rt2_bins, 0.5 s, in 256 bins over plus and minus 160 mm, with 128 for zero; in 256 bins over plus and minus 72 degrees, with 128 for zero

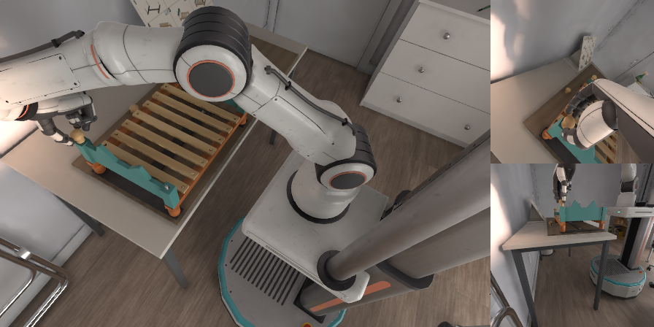R 684 247 989, -1 0 -100, 32 -95 -1, 34, tips 21 38 177, 34 92 178, 9 93 178, -13 58 85, -31 58 76. Base. Camera 81 421 1617, 24 -48 -84, -83 -55 8

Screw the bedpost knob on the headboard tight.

0 127 129 128 128 127 214 209 128 133 128 128 125 128 128 123 127 128 128 133 129 127 133 128 128 128
